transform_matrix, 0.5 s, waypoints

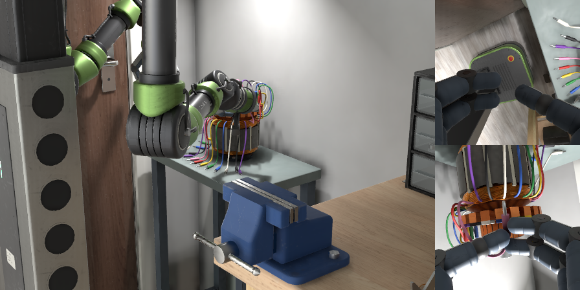R 471 92 161, 45 77 -45, -85 53 5, 0, tips 0 -7 129, 12 9 131, -12 4 131. L 334 272 209, -18 8 -98, 86 -47 -19, 13, tips 0 16 130, 12 -14 131, -12 -14 131. Base. Camera -619 -1354 672, 55 77 -32, 81 -59 -1
right matrix: -0.276 -0.849 0.450 0.471 -0.357 0.526 0.772 0.092 -0.892 0.053 -0.448 0.161; gripper: 0.000; thumb: 0.000 -0.007 0.129; index: 0.012 0.009 0.131; middle: -0.012 0.004 0.131
left matrix: 0.474 0.863 -0.176 0.334 0.880 -0.467 0.080 0.272 -0.013 -0.193 -0.981 0.209; gripper: 0.013; thumb: 0.000 0.016 0.130; index: 0.012 -0.014 0.131; middle: -0.012 -0.014 0.131
base: 0.000 0.000 0.000

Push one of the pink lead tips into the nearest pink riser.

right matrix: -0.169 -0.883 0.438 0.531 0.090 0.429 0.899 0.099 -0.982 0.191 0.007 0.191; thumb: 0.000 0.010 0.115; index: 0.012 -0.007 0.120; middle: -0.012 -0.010 0.121
left matrix: 0.474 0.863 -0.176 0.334 0.880 -0.468 0.080 0.272 -0.013 -0.193 -0.981 0.209; index: 0.012 -0.015 0.131; middle: -0.012 -0.015 0.131
